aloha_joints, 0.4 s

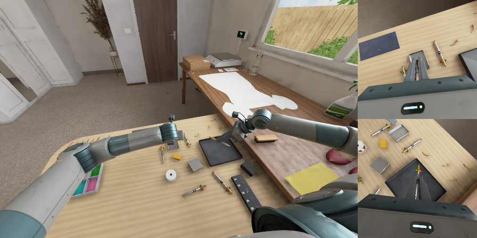R joints 12 81 -27 124 -102 52 -2, 495 -391 89, 37 36 -86, 64 -77 -4, 9. L joints 65 6 -85 105 -147 91 79, 598 -123 73, 53 -15 -83, -24 -97 2, 7. Torso joints 622. Base. Head -17 41. Camera 134 -28 654, 72 -22 -66, -29 -96 0
[1.128, 0.108, -1.480, 1.824, -2.571, 1.593, 1.385, 0.06, 0.205, 1.420, -0.470, 2.167, -1.781, 0.900, -0.043, 0.07, 0.622, 0.000, 0.000, 0.000, -0.299, 0.722]

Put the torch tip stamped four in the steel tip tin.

[1.132, 0.101, -1.491, 1.816, -2.569, 1.600, 1.376, 0.00, 0.196, 1.433, -0.470, 2.173, -1.788, 0.889, -0.026, 0.00, 0.622, 0.000, 0.000, 0.000, -0.298, 0.721]
